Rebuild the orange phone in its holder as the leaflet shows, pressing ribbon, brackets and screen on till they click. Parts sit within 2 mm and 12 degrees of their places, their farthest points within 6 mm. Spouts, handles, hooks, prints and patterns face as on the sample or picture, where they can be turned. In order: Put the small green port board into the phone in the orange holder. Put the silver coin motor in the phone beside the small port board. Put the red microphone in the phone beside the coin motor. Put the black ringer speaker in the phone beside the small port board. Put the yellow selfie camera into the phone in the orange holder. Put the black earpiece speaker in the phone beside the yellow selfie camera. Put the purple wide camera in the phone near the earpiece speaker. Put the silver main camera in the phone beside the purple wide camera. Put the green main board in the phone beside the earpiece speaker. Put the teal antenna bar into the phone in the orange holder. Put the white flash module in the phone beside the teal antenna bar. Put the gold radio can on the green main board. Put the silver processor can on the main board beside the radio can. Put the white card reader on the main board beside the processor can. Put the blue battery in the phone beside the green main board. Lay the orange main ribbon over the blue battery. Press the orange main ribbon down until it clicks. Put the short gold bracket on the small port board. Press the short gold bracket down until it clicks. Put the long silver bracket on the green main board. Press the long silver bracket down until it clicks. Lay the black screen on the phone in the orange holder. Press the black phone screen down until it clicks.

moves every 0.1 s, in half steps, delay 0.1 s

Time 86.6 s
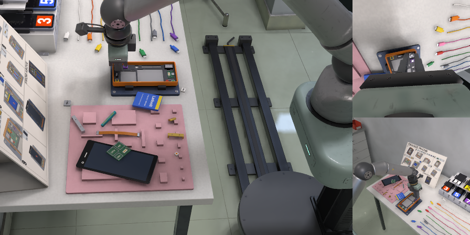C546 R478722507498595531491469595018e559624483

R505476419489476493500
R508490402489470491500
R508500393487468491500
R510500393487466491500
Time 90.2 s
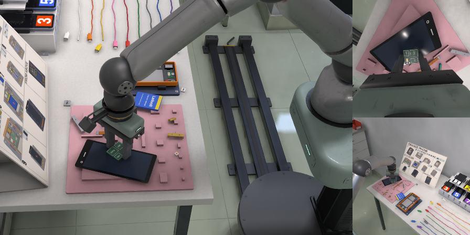C546 R484728436500600500421500561040e557628470

R500502500500500500508
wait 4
R500490500
R501478504500496500500
R501464518500490500500
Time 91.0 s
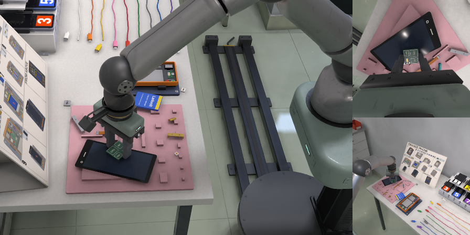C546 R484727436500600500421500561040e557628470

R501460537498482501500
R500470565499476502500
R502486585501472502500
R503496593501470502500
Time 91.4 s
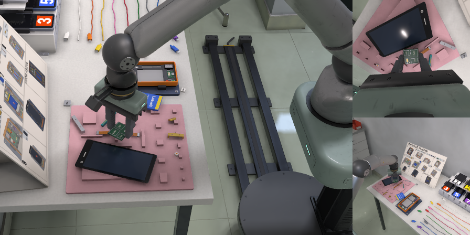C546 R484720447498600500412499548040e561623477

R501498596501470504500
R504498597501468504500
R504500597501468502500
R502500598501470502500
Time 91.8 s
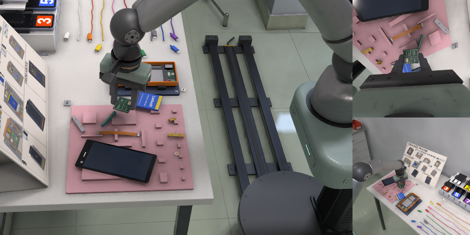C546 R485719469496600500403497525040e564619488

R501502596501470504500
R503506589503470503500
R503508580503472503500
R501512566501478502500
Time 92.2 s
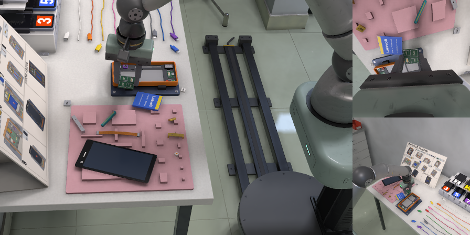C546 R485720489494600500400494502040e567618499

R501512552501484502500
R500512535501490502500
R501508523500494500500
hold
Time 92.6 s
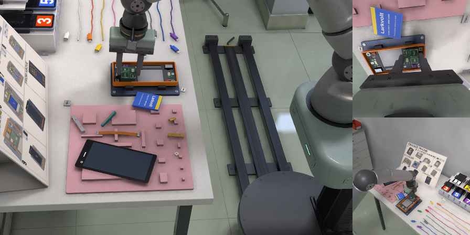C546 R485723500493600499401493491040e568618506

R501502502
hold
R500500500
hold
R500506500501500502500
R500514500
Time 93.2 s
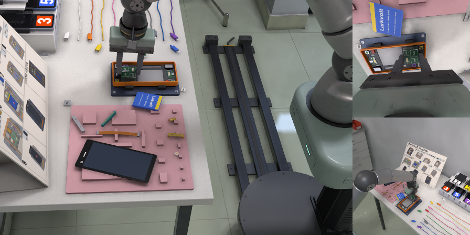C546 R485723500493600499401493491040e567619506

R500514500
R500510500
R500506500
R500506500
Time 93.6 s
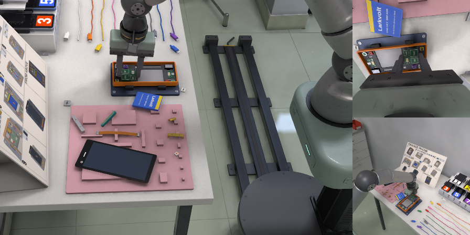C546 R485726500492600499401492491040e566619507

hold
hold
R500500500500500500510
R500500500500500500506
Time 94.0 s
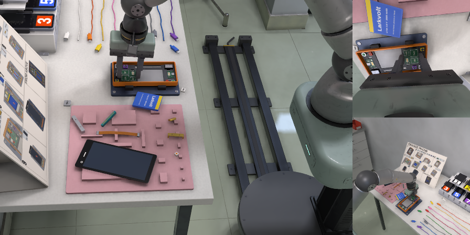C546 R485726500492600499401492491040e566620507

hold
hold
hold
hold
R500486500
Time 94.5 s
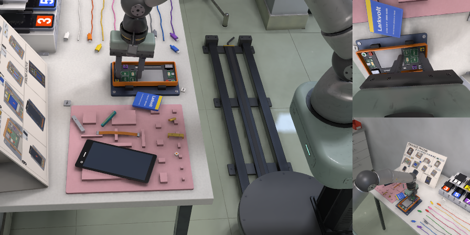C546 R485726500492600499401492491046e566620507

R499472496502496499500
R496464480503484495500
R491466461501472489511
R487476448502468485500
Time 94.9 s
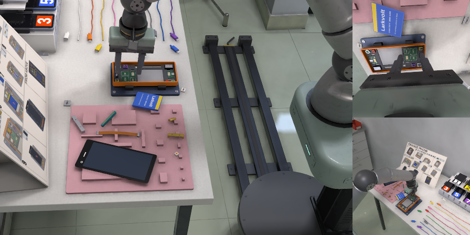C546 R485721499494600500401494485046e567618506

R486488439502466485500
R485498436500466485500
R484500438500466485500
R484500438498466486500
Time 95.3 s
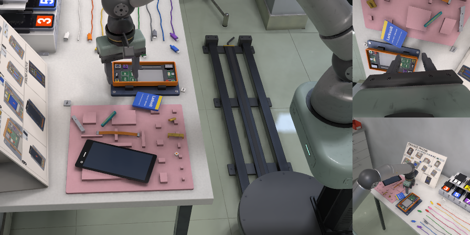C546 R482718486505600501408505460057e561624502

R485500436496466487500
R486502438495466485500
R486506438495466485500
R487514441495468485500
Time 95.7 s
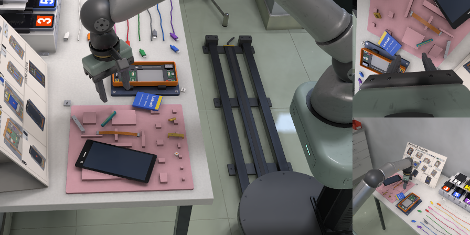C546 R479718472516599501423514437057e552633496

R487520450496470487500
R491524469495478491500
R498522486496488495500
R499512496
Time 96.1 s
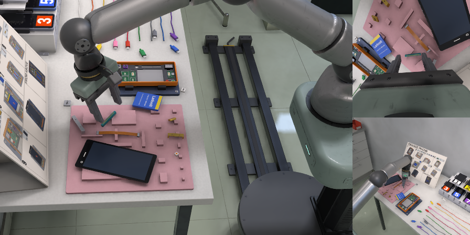C546 R476722461526597503441518422057e544644490

R499504498
hold
hold
hold
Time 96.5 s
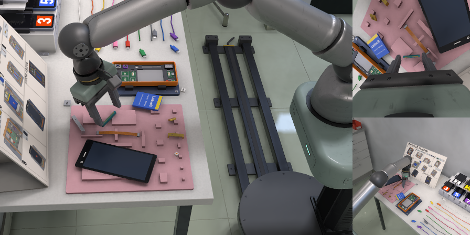C546 R476723460527596503442518420057e543645489

R501506502
R501512504499500498500
R502516506
R501516504
R502512501
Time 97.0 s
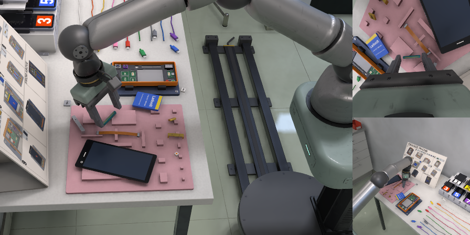C546 R476726461527596502442518420057e542646490

R501508502
R501506502
hold
R500502500
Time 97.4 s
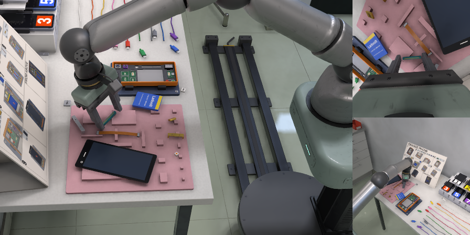C546 R476728462527596502442518420057e542647490

R500502500500500500494
hold
hold
hold
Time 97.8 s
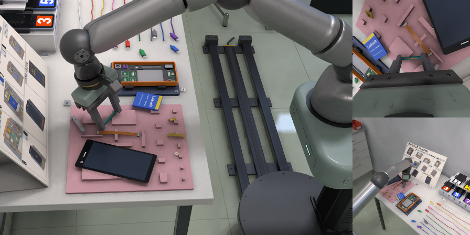C546 R476728462527596502442518420052e542647490

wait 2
R500488500
R502474501500502500500
R508460512503510503500
R513456530504520507500
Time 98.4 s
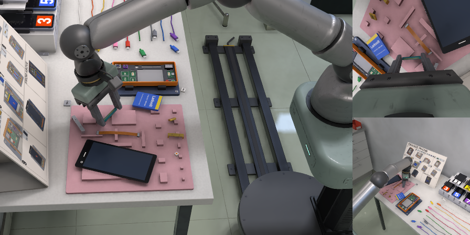C546 R477724462527596502441518421052e543646490

R523464549507526508500
R531478564507530508500
R536490571505532509500
R535496575505534509500
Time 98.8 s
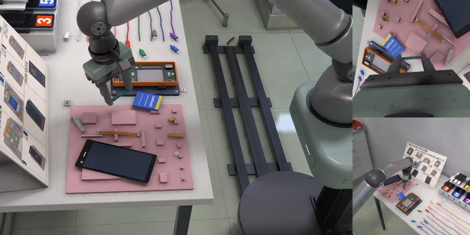C546 R483718474521598502425517436052e551633496

R535500575507534508500
R536500573505532509500
R536500573505532509500
R534500573505532509500
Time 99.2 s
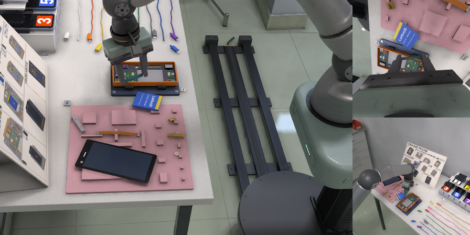C546 R491718490514599501410513458052e562623503

R534500571502532508500
R535502569502530508500
R530512558502526508500
R521518544502522506500
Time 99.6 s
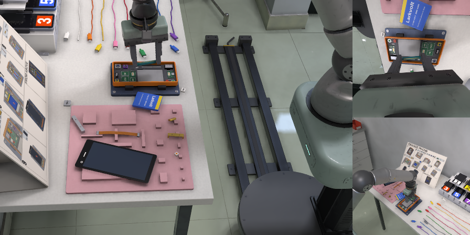C546 R498718506508600500402508481052e571616508

R512518528501514504500
R506518513501506502500
hold
R500504500
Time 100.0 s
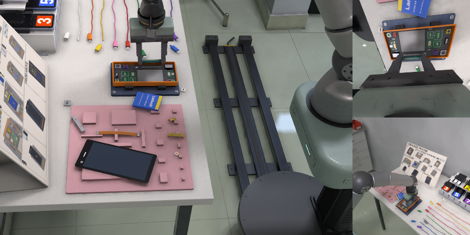C546 R500722511505600500401505491052e574614509

hold
hold
R500504500
R500510500498502501500
R500512500
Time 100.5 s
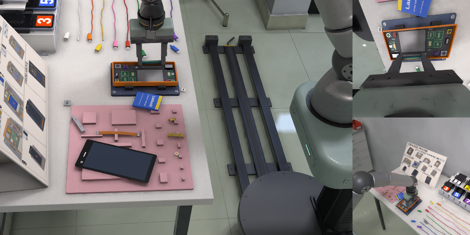C546 R500723511505600500401505490052e573615510

R500510500
R500508500
R500508500
R500506500
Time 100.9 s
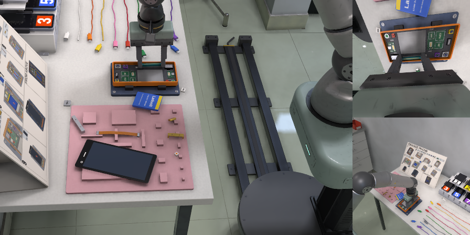C546 R501725511505600500401505491052e573615510

R498506501
hold
hold
hold
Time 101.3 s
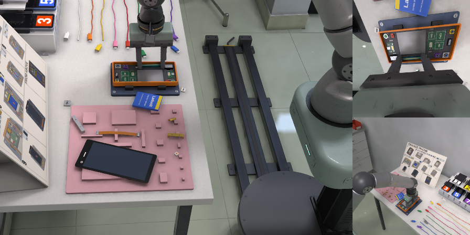C546 R500726511505600500401505491052e572616510

hold
R500500500499500498503
hold
hold
hold
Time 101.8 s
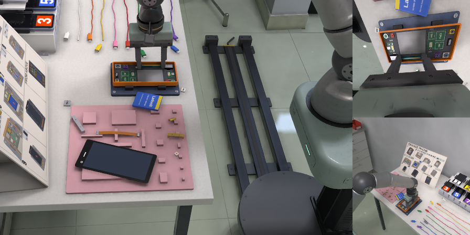C546 R500726511506600499401505491055e572616510

hold
hold
R499490498
R500478494501498502500
R505470475501494502500
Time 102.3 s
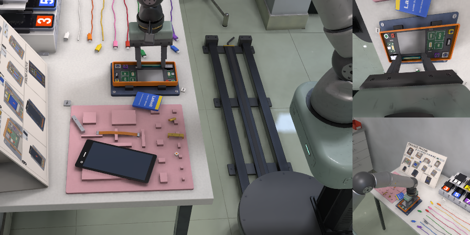C546 R500724511505600499401505491055e572616510

R513472452500488500460
R516482428500482500460
R519492415499478502465
R520498406499476502500
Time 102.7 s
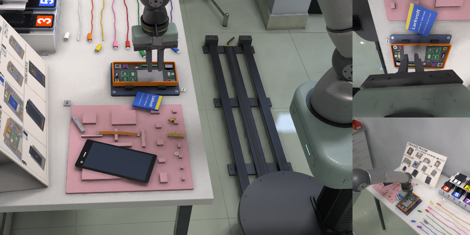C546 R503720499504600500402504480014e576612506

R522498406498476501500
R523500403498474501500
R522500404501474502500
R521500402501476502500
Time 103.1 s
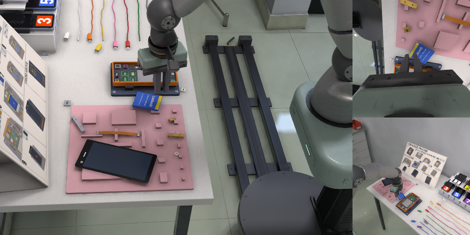C546 R508719477503600500408503461011e578610499

R522500404499476502500
R522500406499476502500
R522500406498476501500
R519506411498476501500
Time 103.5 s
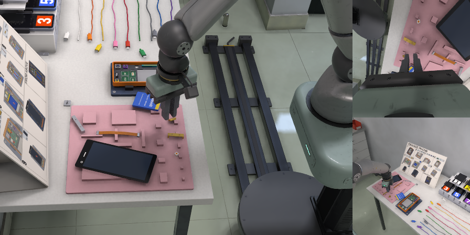C546 R513719456501600500417501445011e578609492

R518512420501478502500
R515522437501482502500
R510530457498488501500
R504528480498492501500
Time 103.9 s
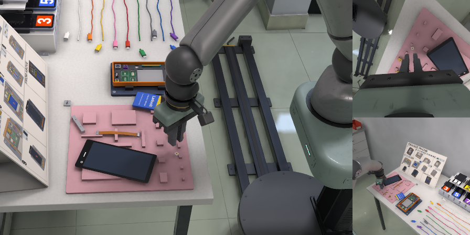C546 R517723440500600500426500433011e575611485

R502520493
R501512498
R500504500500500500500
hold
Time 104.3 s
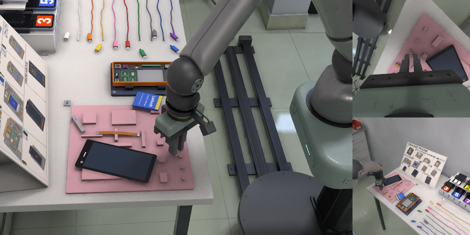C546 R517727438500600500428500431011e572613484

hold
R498500501
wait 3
R500506500500502500500
R501510502500506500500
